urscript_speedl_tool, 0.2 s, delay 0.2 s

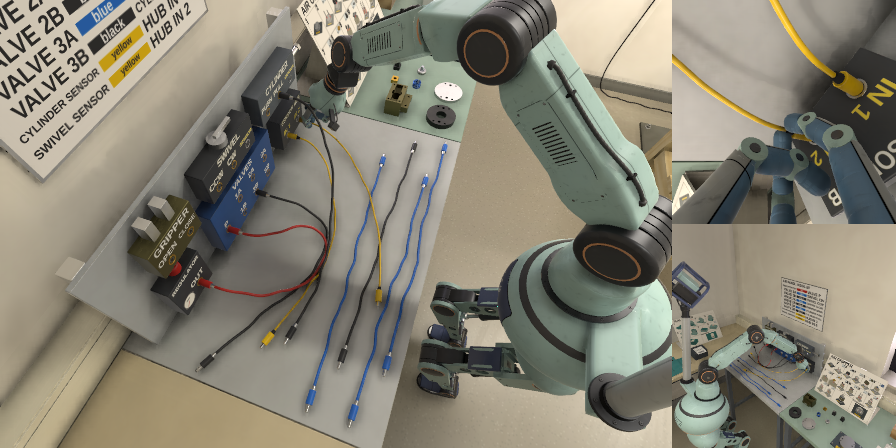R -58 727 755, -39 91 14, -86 -42 30, 16, tips 0 28 101, 9 4 147, -9 3 147. Base. Camera 787, 1 86 51, 100 -1 0

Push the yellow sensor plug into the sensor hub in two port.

speedl(in_tool([0.002, 0.027, 0.006, 0.00, 0.00, 0.00]), a=5)
rq_move(222)
set_thumb([0.000, 0.000, 0.000])
set_index([0.000, 0.000, 0.000])
set_middle([0.000, 0.000, 0.000])
set_base([0.000, 0.000, 0.00])
